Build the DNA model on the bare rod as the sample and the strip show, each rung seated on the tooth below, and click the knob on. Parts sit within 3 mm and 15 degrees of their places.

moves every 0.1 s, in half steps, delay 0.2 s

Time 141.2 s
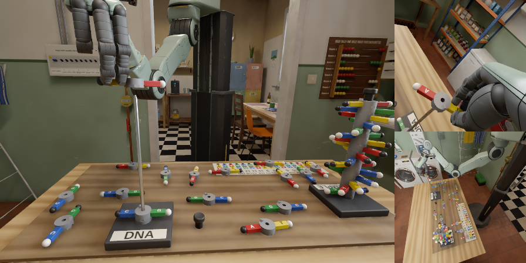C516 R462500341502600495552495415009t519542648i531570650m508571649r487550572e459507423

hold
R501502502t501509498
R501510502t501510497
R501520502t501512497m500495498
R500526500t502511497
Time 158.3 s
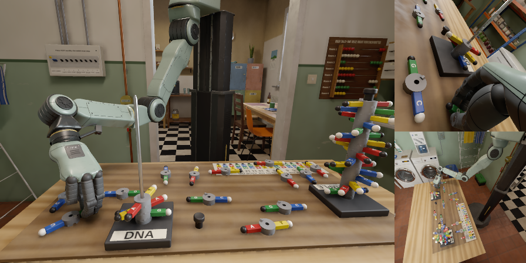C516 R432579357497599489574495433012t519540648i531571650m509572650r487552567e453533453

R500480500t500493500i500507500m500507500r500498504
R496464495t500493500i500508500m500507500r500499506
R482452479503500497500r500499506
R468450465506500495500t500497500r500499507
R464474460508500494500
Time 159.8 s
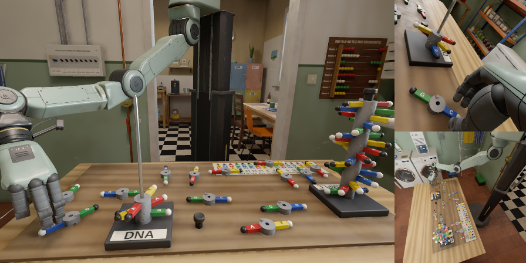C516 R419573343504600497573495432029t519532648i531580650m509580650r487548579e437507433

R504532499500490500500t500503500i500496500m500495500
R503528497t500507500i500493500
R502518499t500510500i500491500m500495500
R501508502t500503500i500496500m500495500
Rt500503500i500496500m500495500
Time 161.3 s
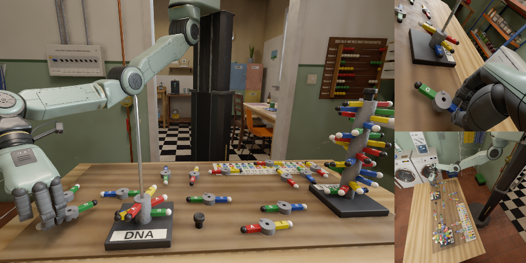C516 R420574343504600497576495435007t519543647i530570649m508570649r487548573e437504432

R516404497502506499500t502513496i498492497m500493497r500501497
R520396496500510500500t501511497i499493498m500495498
R525386495500512500500r500501498
R529376494502512499500t502513496m500494498r500502499
R533374493502512499500
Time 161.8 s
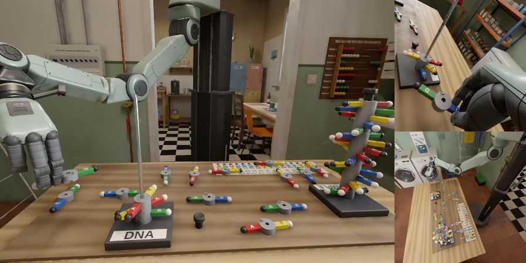C516 R424548342503600496571495430009t519542648i531570650m508571649r487550568e440510434

R536374490502516499500
R543378490502518499500t501511497m500495498
R553384489502520499500i498494498
R574402495502526499500t501510497
R591422502500532500500t501510497i499495498m499496498
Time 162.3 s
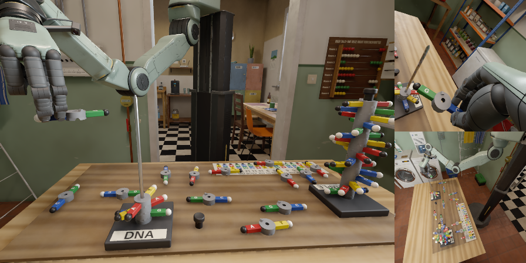C516 R434513340503600496560495420009t519542648i531569650m508571650r487552568e443505428

R594458512500530500500t501509497
R588486520500526500500
R564506517500518500500t501511497
R537512510502510499500t502514495i499493497m500494497
R514510504t502517494i498491497m500493497
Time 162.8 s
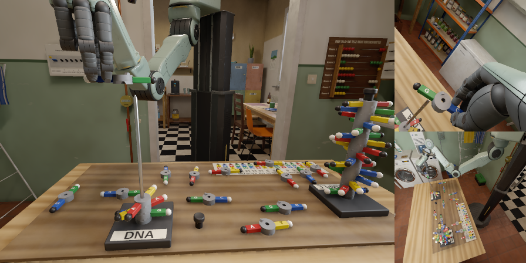C516 R458499342501600495536495407009t519541648i531569650m508570649r487552568e457508424

R501504502t502517494
Rt502520493i498490496m499491496
Ri498489496
R500502500t502520493
R502510499t503521493
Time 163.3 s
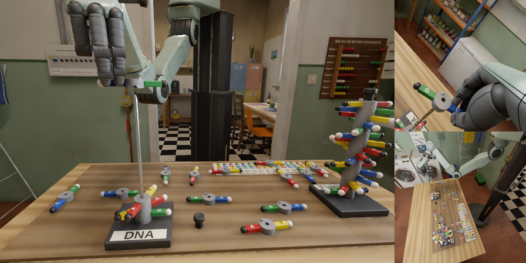C516 R461501343501600495534495406008t519542648i530570650m508570649r487552568e461511425

R500520497
R499524498
R500524500499502498500t502519493
R498526501t502518494
R498530504500506500500t502517495i499490497m500492497
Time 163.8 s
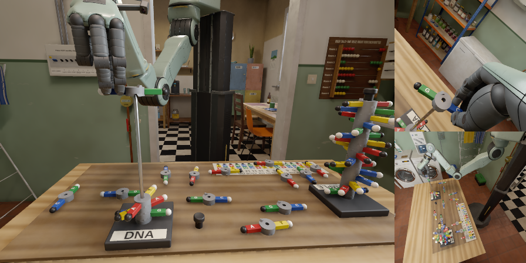C516 R461505343502600496534495406008t519543648i530570650m508570649r487552568e461513427

R500540506500518500500t502516495
R499552508500532500500t502516495i499491497m500493497
R499558514498542501500t502514495i499492497m499494497
R500558518500550503500t501511496i499494497m499495498
R501556520501554502500t501509497i499494498m500496498
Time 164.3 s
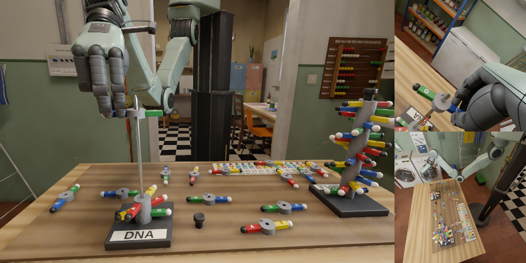C516 R461517345501600495515495401008t519542648i530569650m508571649r487552568e465521433

R504554517500554500500
R506552516500554500500t502515495i498491497m500493497
R506550516501554502500t502518494i498490496m499492497
R509550516501554502500
R510550515500554503500
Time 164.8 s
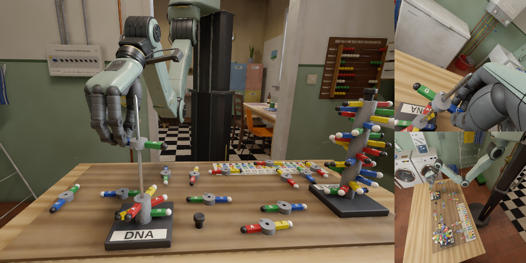C516 R461532350499600495465495407009t519542648i530569650m509570649r487552568e475533445

R512552514500556503500i499491497
R513554512500554500500
R515558511500554500500
R513560510501550502500
R512556505501542502500t502516495
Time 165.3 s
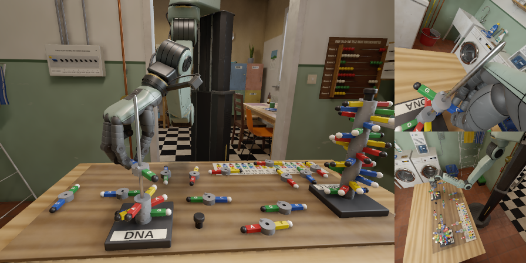C516 R464547354496600496422495437008t519542648i530569650m508570649r487552568e485537450

R509548505500532500500
R505536503500520500500
R503524500t502515495m500494497
R500512500500502500500
R501504502i498492497
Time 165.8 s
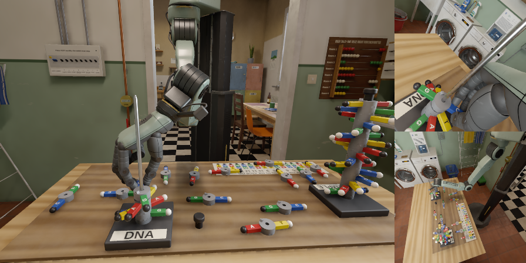C516 R466560355495600498407494464009t519542648i531569650m508570649r487552568e489537450

Rt502514496
R500502500
Rt501511497i499494498m499495498
R500500500t500503499i500498499m500499499
Rt500500499i500501500m500501500
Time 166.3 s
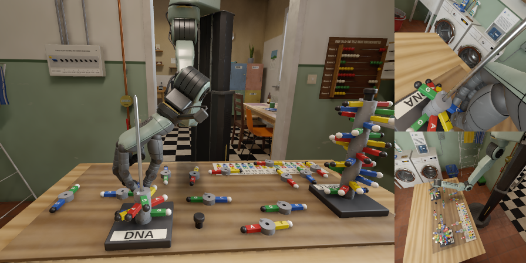C516 R466561355495600498407494465009t519542648i530569649m509570649r487552568e489537451

R500500500t500499500
Ri500501500m500501500
Rt500499500i500501500m500501500
R500494500t500497500i500503500m500503500
R500480500t501492500i500508500m500507500r500498504
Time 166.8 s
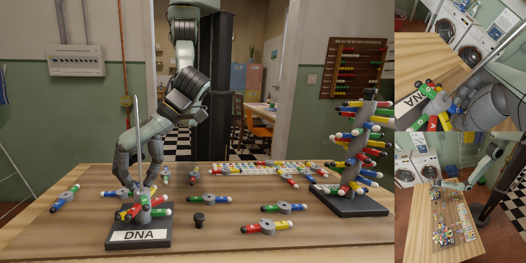C516 R466561355495600498407494465013t519540648i530571650m509572650r487552568e489537451

R495464504500494500500i501508500m500508500r500499506
R476458518500478500500r500499506
R453466531502462499500r500499506
R438494542502446499500r500498505
R438522544500434500500i500501500r500498505
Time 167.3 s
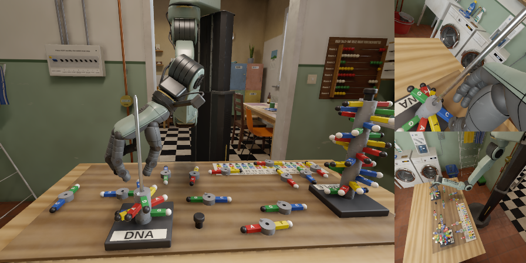C516 R463553357495600498412495454029t520532648i531580650m509580650r487551574e488538451

R452538536500430500500
R464544525500432500500
R465544527497436500500
R460542531497438500500
R455540533500442500500
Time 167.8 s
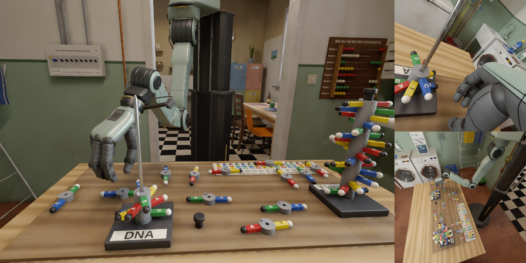C516 R450559366497600496450495413030t520532648i531581650m509581650r487548579e477547470

R453540534502446499500
R462538529500458500500
R476534518500472500500
R489524509500486500500
R497510503500496500500
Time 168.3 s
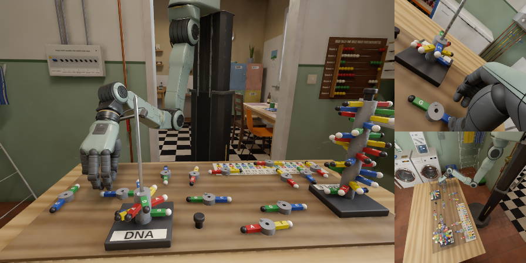C516 R438571375500600495503495400030t520532648i531581650m509581650r487548579e471548478

hold
hold
R500516500i500499500m500498500
R500530500t500504500i500496500m500495500
R500528500t500507500i500492500m500492500
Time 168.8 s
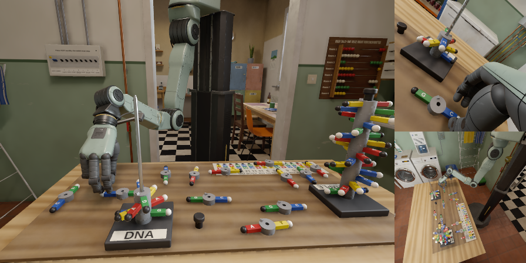C516 R437574376500600495507495400030t520532648i531581650m509581650r487548579e470549479

R500518500t500510500i500491500m500495500
R501510502t500502500i500496500m500495500
Rt500502500i500496500m500496500
Rt500502500i500498500
Rt500502501
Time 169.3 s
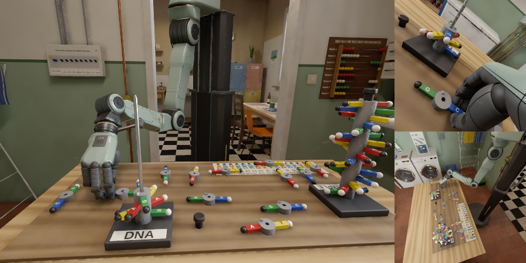C516 R437579376500600495507495400014t520540648i531572650m509573650r487548579e471549480

Rt500505499i499497499m499497499
Rt502522492i498489496m499489495r500500497
R499500498t504531486i497484494m499484492r500500496
R499486498t503525490i498487495m499487494
R502468499t502522491r500500497
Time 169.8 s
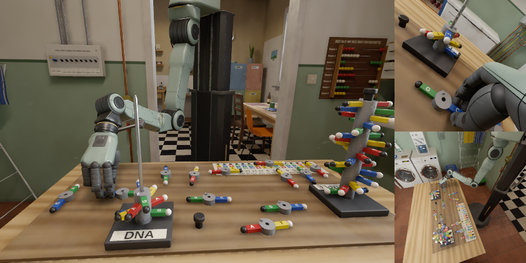C516 R437579376500600495507495400008t520542648i531570650m508570649r487548578e471549480

R505444493500498500500t502520493i498487496r500500497
R508424485500494500500t502518493i498489496m499489495r500500497
R514410467502490499500t502517494i498490497m500490496r500501497
R523404452502488499500t501514495i498492497m500492497r500501497
R525400443500484500500t501513496i498493498m500493497r500501497
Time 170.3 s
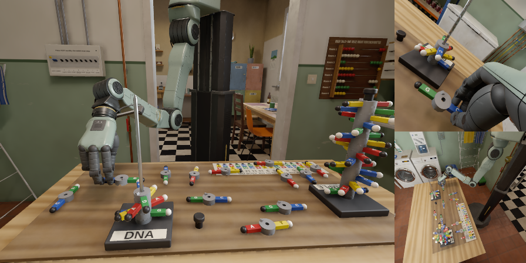C516 R438568374500600494509494401008t520542648i531569650m508569649r487548573e468547476

R524398441500482500500t501512497i499494498r500501497
R523396444500480500500t501511497m499494498
R520394449502478499500r500501498
R519390460500478497500t501511497i499495498m499495498r500502499
R520386470499480498500t501509498
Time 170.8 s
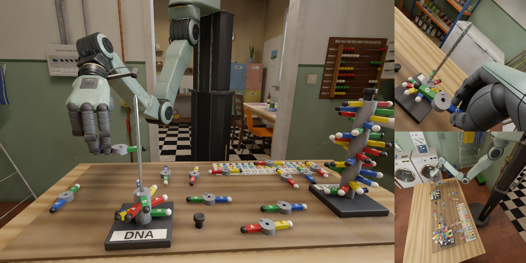C516 R445537358501600495526495404009t520541648i531569650m508569650r487550568e461536453

R529390473500486500500i499496499m500496498
R539396472t500508498
R545416467499504498500i499497499
R546440464499510498500t500507498m500497499
R535466470500512500500t500505498i500497499
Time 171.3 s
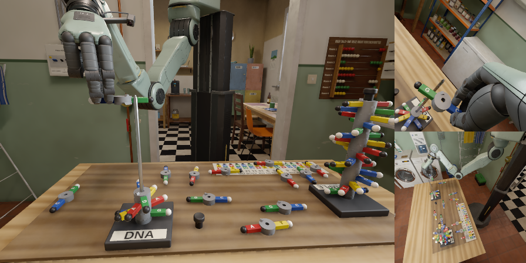C516 R454507349502600496538495408010t520540648i531569650m508569650r487552568e456517432

R523486481500510500500i500498499m499498499r500499501
R511496491497506500500
Rt500509498i499496499m499496498
Rt501514496i499494498m500494497
Rt502520494i498490497m500490496
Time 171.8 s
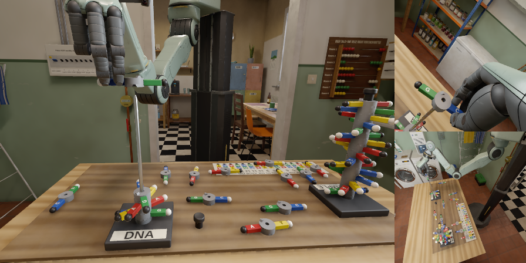C516 R461500343501600495530495405010t519540648i531570650m508569650r487551568e461511425

R500502500t502518494i499491497m500491496
R501510502t501517494r500501499
R501520502t501514496i499493498m499493497
R501524502t501512496i499494498m499494497
R500526500t501510497i499495498m499495498
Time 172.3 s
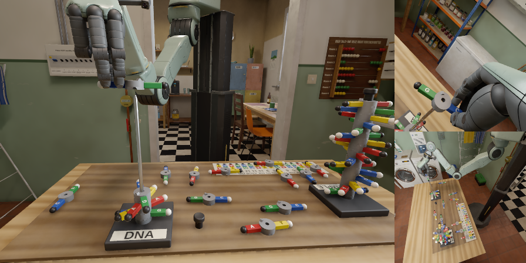C516 R461501343502600495530494405008t520541648i531569650m509569650r487551568e461512426

R500528500500502500500t500509497i499496498
R498534501502506499500t500508498i499496499m500496499
R500550506500516500500
R498568510500526500500t501511497i499495499m500494498
R499578514500538500500
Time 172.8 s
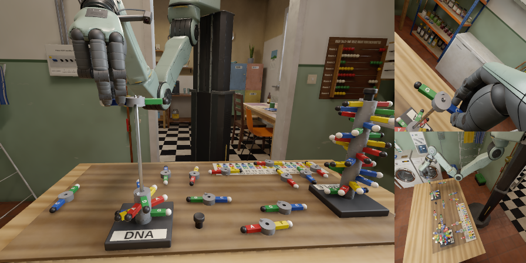C516 R461511344502600495526495404010t519540648i531569650m508569650r487552568e463517430

R500582516500546500500t501508498i499496499m499496498
R501582517500550503500t500506499i499497499m499497499
R504580517500552503500t500504499i500498499m500498499r500499501
R506582516500550500500t500504499r500499502
R504584515500548500500t500503499i500499499m500499499r500498503
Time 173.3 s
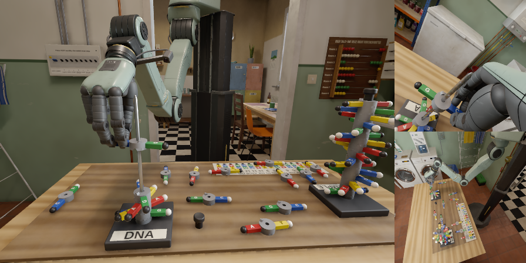C516 R461533348499600495486495401010t519540649i530569650m508569650r487552568e472532444

R505578512501540502500t500502499r500499504
R505568509500530503500t500503499r500499504
R504550505498518501500t500507498i499497499m500497499
R503532503500508500500t501512497i499495499m500495498r500500499
R501514502t501518495i499492498m499492497r500501497
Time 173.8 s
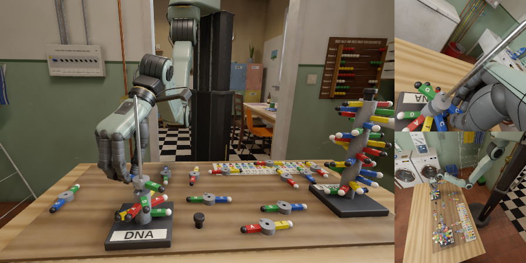C516 R462554351497600496451495413011t519539648i531570650m508569650r487550573e480540456

R500504500t501518494i499491497m499491496
Rt501515495r500501497
Rt501512496i499493498m500493497
Rt501508498i499496499m500495498
R500500500t500503500i500499500m500499500r500500501
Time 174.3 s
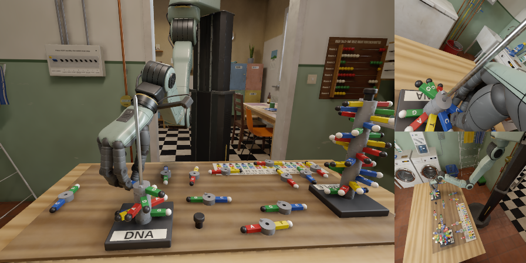C516 R462557351497600496449495414008t519541648i531569650m508569650r487551569e481541458

Rt500501500i500501500m499500500
R500500500t500500499m500501500
Rt500500499
R500498500t500499500i500501500m500501500
R500496500t500497500i500503500m500503500
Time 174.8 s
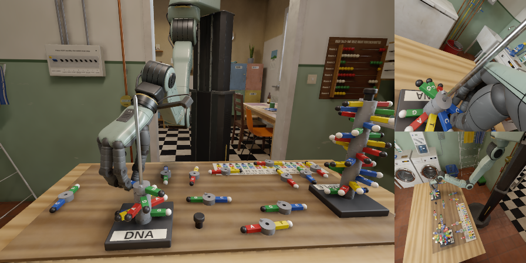C516 R462557351497600496449495414012t519540648i531571650m508571650r487551570e481541457

R500482500t500493500i500509499m500509499r500499503
R501470504t500492500i500509499m500509499r500498506
R502462527500496500500t500495500i500507500m500507500r500498507
R502464556502490499500r500499506
R515484584503484497500r500499504
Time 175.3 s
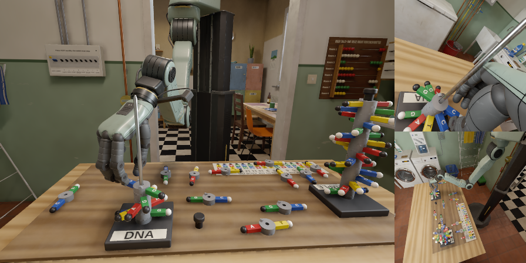C516 R462552352497600496450495414028t519532648i531579649m508579649r487549574e481541456

R534506602504478499500
R555514603504474499500
R574516594504474499500r500500501
R586518584504472499500
R591518577504472499500
